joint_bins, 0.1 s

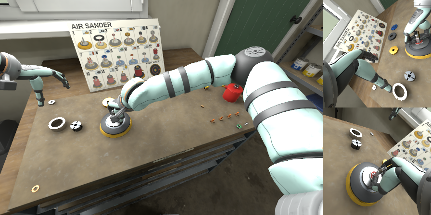R joints 102 49 -93 108 71 -53 91, 537 -10 51, -6 15 -99, 91 42 1, 4, tips 15 27 89, 15 51 90, 5 37 57. L joints 102 68 -78 97 109 -60 30, 600 150 165, 0 0 -100, -77 64 0, 81, tips 13 8 104, 20 -84 105, 6 -86 105. Torso joints 165. Base. Head -21 36. Camera 194 -32 477, 60 -29 -74, -35 -93 8

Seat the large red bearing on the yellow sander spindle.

135 132 130 130 139 125 124 16 128 128 128 128 128 128 128 128 129 128 128 128 128 128 128 128 223 128 131 128 128 130 128 128 126 128 128 128 128 128 128 128
